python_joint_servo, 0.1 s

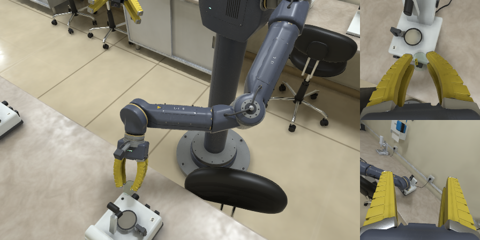R joints 79 59 -67 140 43 -45 -123, 541 -111 1302, 70 71 -7, 69 -65 32, 110. L joints 61 15 -67 73 51 -104 -69, 800 142 898, 58 30 -76, 46 -89 0, 31. Camera 1006 538 1711, -50 -42 -76, -65 76 0
right.servo_j([1.378, 1.036, -1.164, 2.451, 0.743, -0.792, -2.153])
right.gripper.move(0.110)
left.servo_j([1.059, 0.255, -1.175, 1.268, 0.898, -1.812, -1.199])
left.gripper.move(0.031)

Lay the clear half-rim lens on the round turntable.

right.servo_j([1.377, 1.036, -1.164, 2.451, 0.742, -0.790, -2.154])
left.servo_j([1.094, 0.255, -1.183, 1.127, 0.867, -1.667, -1.307])
left.gripper.move(0.028)
